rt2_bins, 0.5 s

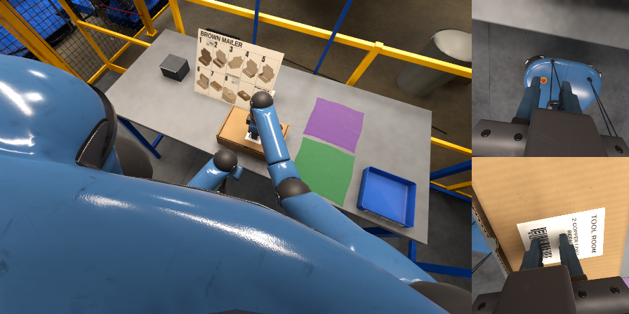R 511 120 91, 5 0 -100, 100 3 5, 27. L 297 145 62, 14 1 -99, 0 -100 -1, 30. Base. Camera 82 24 814, 36 17 -92, 42 -91 0

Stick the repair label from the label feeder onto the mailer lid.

0 127 128 135 128 128 128 181 128 128 128 128 128 128 175 128 128 128
